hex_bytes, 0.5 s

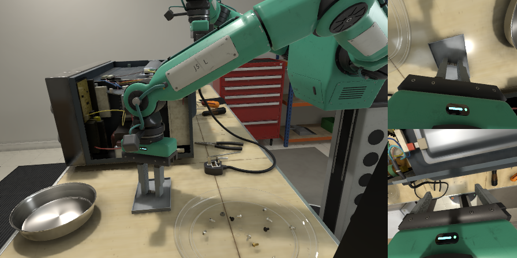R 17 76 832, 0 100 0, -8 0 100, 110. L -106 318 478, -3 100 -7, -94 0 33, 24. Camera 336, -1 35 94, 100 4 0

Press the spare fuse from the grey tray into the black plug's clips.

8007FF8008008008000008157EA5E87FD7F183AD4C
